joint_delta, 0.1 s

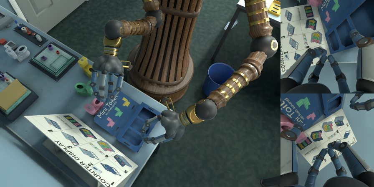R joints -67 26 69 120 -10 -74 -21, 775 -127 200, 82 9 -57, 57 7 82, 105, tips 0 -110 179, 15 0 179, 0 15 179, -15 0 179. L joints 46 54 -83 81 85 -43 12, 851 86 97, 42 -70 -58, -86 -11 -50, 100, tips 0 105 180, 15 0 179, 0 -15 179, -14 0 179. Torso joints 368. Camera 1127 120 1007, -46 -12 -88, -29 96 2

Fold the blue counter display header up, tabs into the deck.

R504442518517618476455501i500500500m500500500r500500500 L504499497524469513522505t500505498i501500500m500500500r500500500
